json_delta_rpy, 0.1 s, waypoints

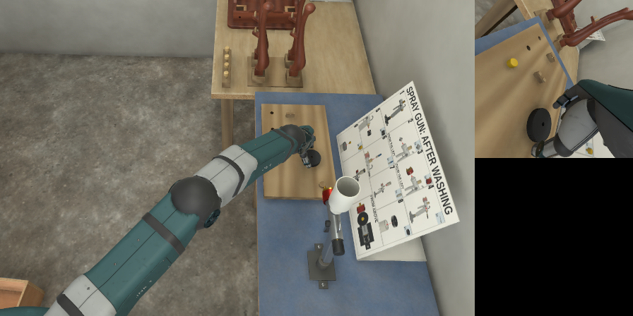R 735 -426 856, -3 -41 -91, 100 -5 -1, 47, tips 15 4 124, 15 89 126, 6 43 74. Base. Camera 38 -293 1831, 55 7 -83, 16 -99 2

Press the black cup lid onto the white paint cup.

{"arm": {"position": {"x": 2.0, "y": -3.8, "z": -11.1}, "rotation": {"roll": 0.0, "pitch": -0.2, "yaw": 0.0}, "thumb": {"thumb_x": -0.1, "thumb_y": -0.2, "thumb_z": 0.1}, "index": {"index_x": -0.1, "index_y": -0.4, "index_z": 0.0}, "middle": {"middle_x": 0.0, "middle_y": 0.0, "middle_z": 0.1}}}
